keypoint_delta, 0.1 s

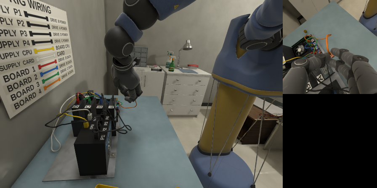R -41 233 502, 5 82 56, 82 28 -49, 0, tips 0 -9 176, 15 11 178, -15 4 175. Base. Camera 1231, 3 41 91, 100 -7 0

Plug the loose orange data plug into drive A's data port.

R478503501509503497509502496t500511495i500484493m500497498 B500500500
